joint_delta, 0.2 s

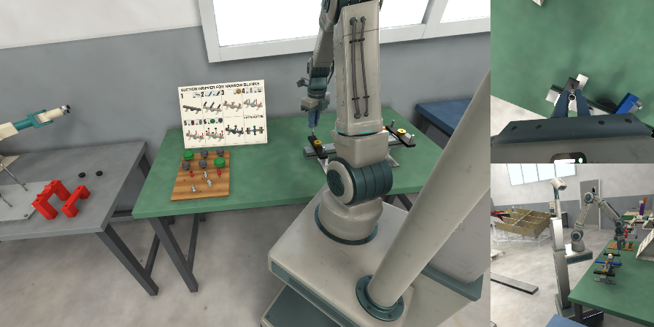R joints 33 18 -18 119 7 44 -43, 337 -315 967, 0 -1 -100, -21 -98 1, 14. Torso joints 512. Base. Camera -33 451 1451, 56 -54 -63, -74 -66 -9

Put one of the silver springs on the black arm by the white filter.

R503502500506501493496486 B500500500
